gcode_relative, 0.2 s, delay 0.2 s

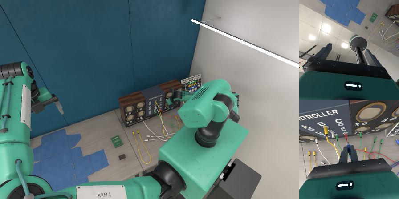R 557 -442 236, 47 -13 -87, -27 -96 0, 11. L 528 397 780, 0 0 -100, 0 -100 0, 110. Base. Camera -34 391 1283, 50 -50 -70, -70 -71 1

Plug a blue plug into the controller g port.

T1 G91 G1 X13.5 Y40.3 Z17.1 A0.0 B0.0 C0.0 S0.1
